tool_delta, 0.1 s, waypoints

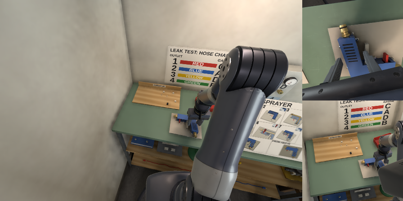R 258 664 415, 0 100 0, -100 0 3, 53. Base. Camera 1527, 0 74 67, 100 0 0

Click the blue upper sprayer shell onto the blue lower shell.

R500500500500500500503 B500500500
